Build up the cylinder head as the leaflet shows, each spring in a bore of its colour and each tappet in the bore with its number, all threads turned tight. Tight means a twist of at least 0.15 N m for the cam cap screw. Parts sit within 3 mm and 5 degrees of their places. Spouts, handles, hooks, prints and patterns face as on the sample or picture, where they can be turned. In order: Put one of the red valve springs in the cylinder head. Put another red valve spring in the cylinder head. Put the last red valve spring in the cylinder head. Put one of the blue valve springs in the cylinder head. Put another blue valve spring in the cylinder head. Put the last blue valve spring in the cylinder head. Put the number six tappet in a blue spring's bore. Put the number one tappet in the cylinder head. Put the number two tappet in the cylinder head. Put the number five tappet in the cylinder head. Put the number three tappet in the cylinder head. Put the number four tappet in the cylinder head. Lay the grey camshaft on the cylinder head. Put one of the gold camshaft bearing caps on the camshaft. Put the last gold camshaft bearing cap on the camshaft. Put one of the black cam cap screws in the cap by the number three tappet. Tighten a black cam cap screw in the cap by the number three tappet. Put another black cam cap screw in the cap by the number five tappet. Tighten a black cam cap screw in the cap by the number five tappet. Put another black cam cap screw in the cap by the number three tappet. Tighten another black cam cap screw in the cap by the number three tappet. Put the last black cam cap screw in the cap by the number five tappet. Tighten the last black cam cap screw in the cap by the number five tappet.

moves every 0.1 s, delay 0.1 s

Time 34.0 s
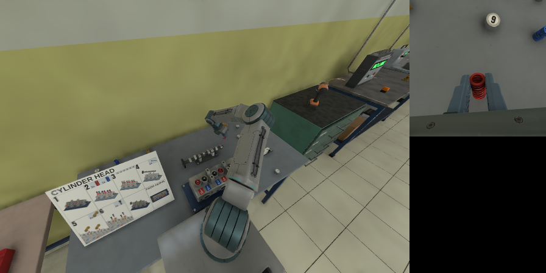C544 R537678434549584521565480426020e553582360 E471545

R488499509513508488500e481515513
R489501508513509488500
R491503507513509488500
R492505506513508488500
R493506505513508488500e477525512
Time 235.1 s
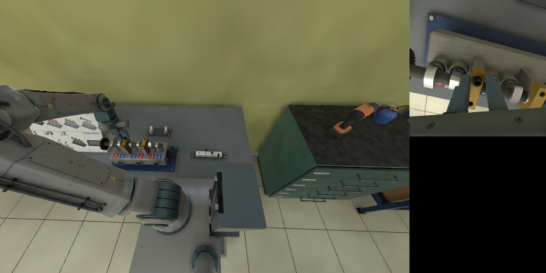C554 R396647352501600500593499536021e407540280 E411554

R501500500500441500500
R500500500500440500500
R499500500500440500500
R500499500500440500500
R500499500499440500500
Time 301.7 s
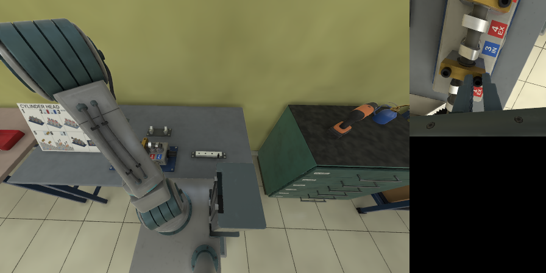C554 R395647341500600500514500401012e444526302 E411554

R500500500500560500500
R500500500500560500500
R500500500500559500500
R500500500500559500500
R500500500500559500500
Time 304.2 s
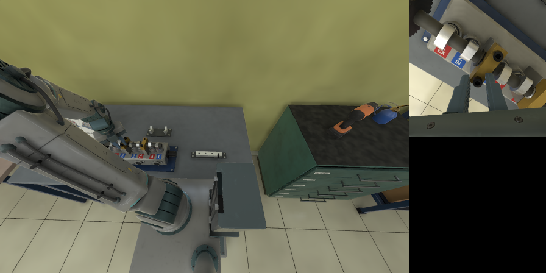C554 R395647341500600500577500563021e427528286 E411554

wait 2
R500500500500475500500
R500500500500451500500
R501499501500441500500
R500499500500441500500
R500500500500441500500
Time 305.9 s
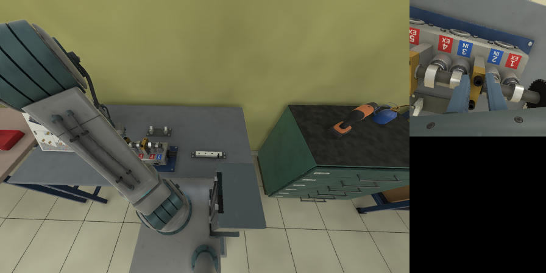C554 R395647341500600501415500448021e440526298 E411554

R500500500500441500500
R500500500500441499500
R500500500500441499500
R500500500499440500500
R501500500499440500500
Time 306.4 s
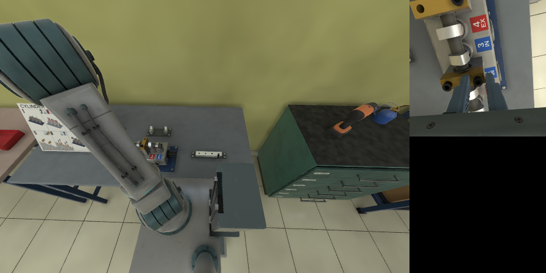C554 R395647341500600500508500400021e444526302 E411554

R501500500500441500500
R500500499500441500500
R500500500500441500500e511502510
R500500501500441500500
R500500500500441500500
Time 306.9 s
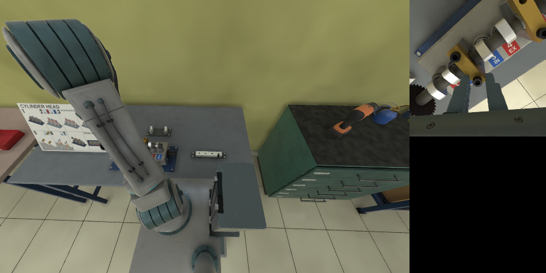C554 R395647341500600500588500452021e447526305 E411554

R499500499500440500500
R500500500500440500500
R501500501499441500500
R500500500499441500500
R500500499500445500500e517507519
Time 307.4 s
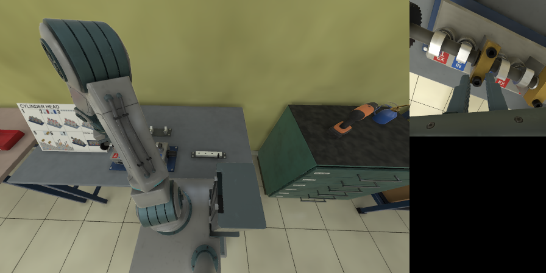C554 R395647341500600500582500557021e452528311 E411554

R500500500500465500500
hold
hold
hold
R500500500500500500479
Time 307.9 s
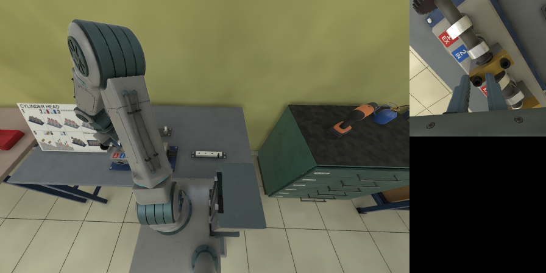C554 R395647342500600500552500585021e457530317 E411554

hold
hold
hold
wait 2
R500500500500525500500
R500500500500549500500
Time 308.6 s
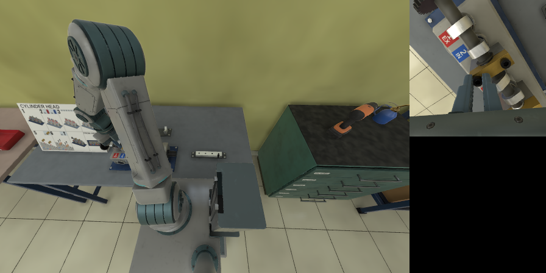C554 R395647341500600500555500583012e457530316 E411554

R500500500501558500500
R500500500501559500500
R500500500500559500500
R500500500500559500500
R500500500500559500500
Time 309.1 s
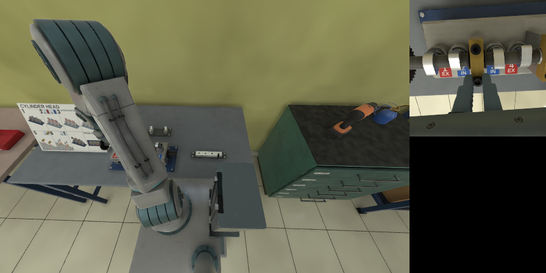C554 R395647341500600500600500491012e451528309 E411554

R500500500500559500500
R500500500500559500500
R501500500500560499500e494499493
R501500500500560499500
R501500500500559500500
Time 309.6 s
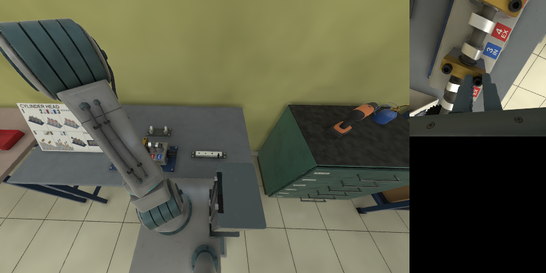C554 R395647341500600500536500407012e446526304 E411554

R500500500500559500500
R500500500500559500500
R500500500500559499500
R500500500500559499500
R500500500500559500500
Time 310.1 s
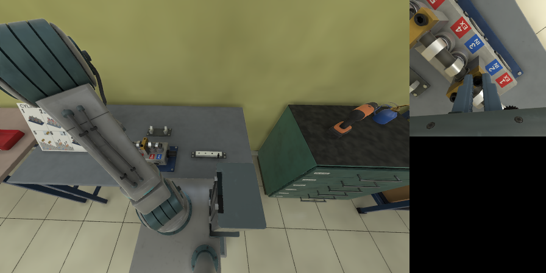C554 R395647341500600500434500425012e442526300 E411554

R500500500501559500500
R500500500501559500500
R500500500500560500500
R500500500500560500500
R500500500500559500500e495500495
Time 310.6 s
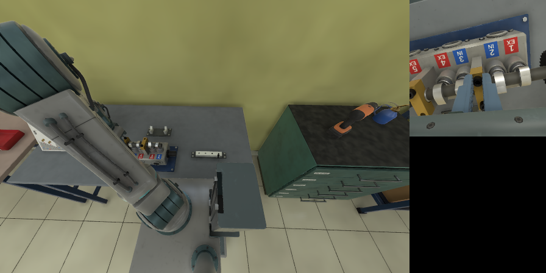C554 R395647341500600500403500526012e438526295 E411554

R500500500500559500500
R500500500500559500500
R500500500501559500500
R500500500501559500500
R500500500500559500500
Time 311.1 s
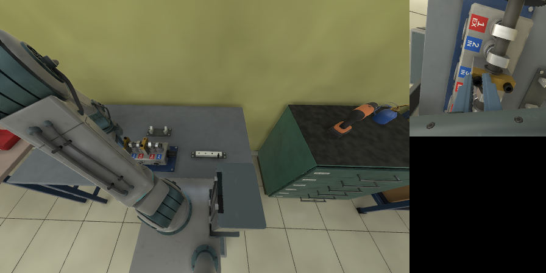C554 R395647341500600500489500599012e433526291 E411554

R500500500500559500500
R500500501500559500500
R500500501500556500500
R500499501501535500500
R500499501501513500500
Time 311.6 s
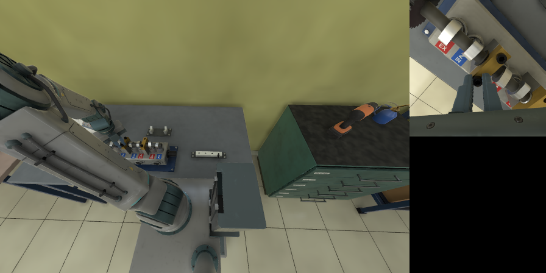C554 R395647341500600500573500568012e429527287 E411554

hold
hold
R500499501500499500510
R500499500500499500509
hold
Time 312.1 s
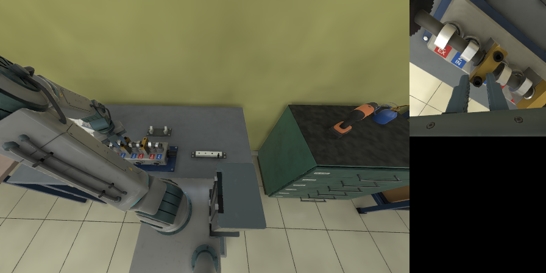C554 R395647342500600500576500565022e428528286 E411554

hold
hold
hold
R500500500500476500500
R500500500500452500500
R501500501500442500500
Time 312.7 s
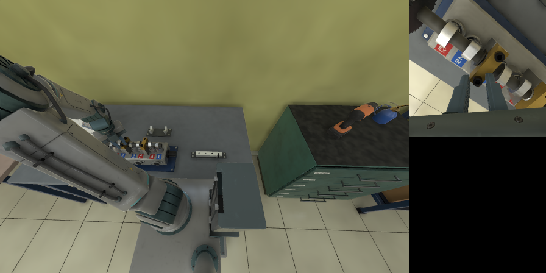C554 R395647341500600500567500575021e429527287 E411554

R500500500500441500500
R500500500500441500500
R500500500500441500500
R500500500500440500500
R500500500500440500500
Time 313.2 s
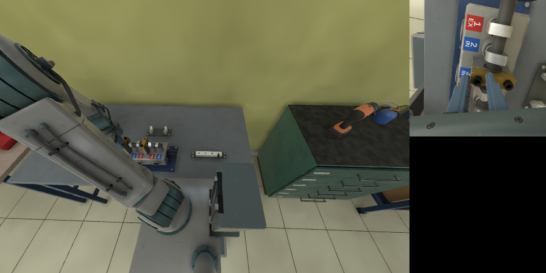C554 R395647341500600501465500594021e434526291 E411554

R500500500500441500500
R500500500500441499500
R500499500500441499500e509499510
R500499500499441500500
R501500500499441500500
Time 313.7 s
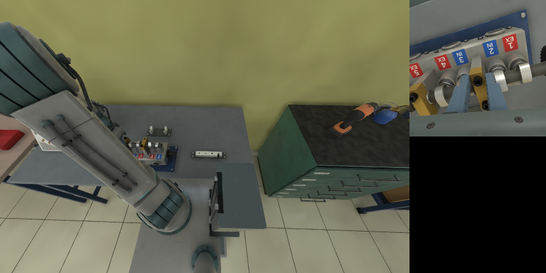C554 R395647341501600501401500511021e438526295 E411554

R500500500500441500500
R499500500500441500500
R500500500500441500500
R501500500500441500500
R500500500500441500500
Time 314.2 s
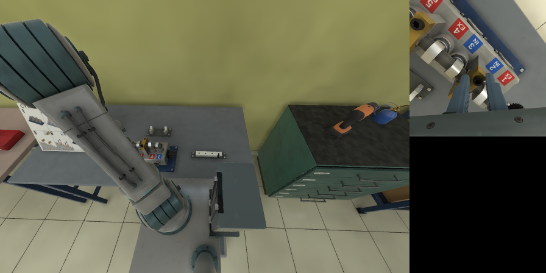C554 R395647341500600500445500416021e442526299 E411554

R500500500500441500500
R500500500500441500500
R500500500500441499500
R500500500500441499500e510502511
R500500500499441500500
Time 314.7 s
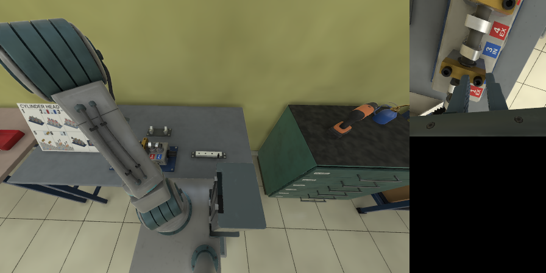C554 R395647341500600501549500413021e445526303 E411554

R501499500499441500500
R500499500500441500500
R499500499500441500500
R500500500500441500500
R501500500500441500500
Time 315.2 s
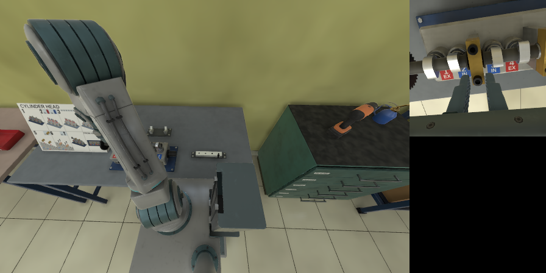C554 R395646341500600500600500504021e451527309 E411554

R500500500499441500500
R500500500499444500500e518508521
R500500500500465501500
R501500500500488501500
R499500499500498500500
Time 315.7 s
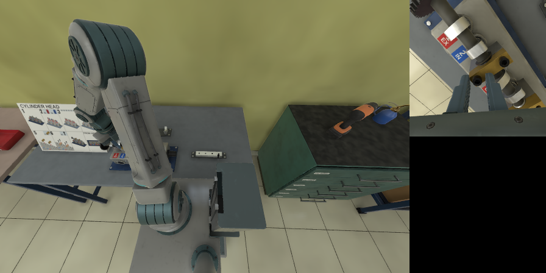C554 R395646341500600500554500584021e458530316 E411554

hold
R500500501500501500479
hold
hold
hold
